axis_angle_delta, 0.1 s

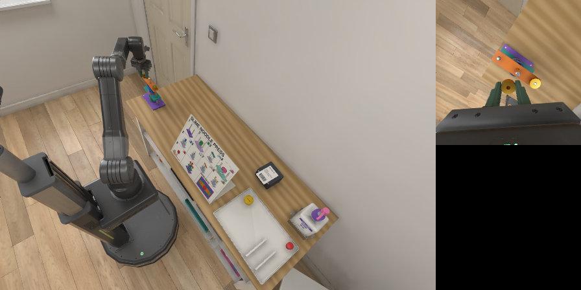R 470 563 1002, 4 5 -100, 62 -78 -2, 29. Base. Camera 73 -548 1928, 42 38 -83, 78 -61 11

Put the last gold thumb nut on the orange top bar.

position: 1.5 4.3 -0.7; rotation: -0.43 0.24 0.87 6.3; gripper: 1.8
base: 0.0 0.0 0.0
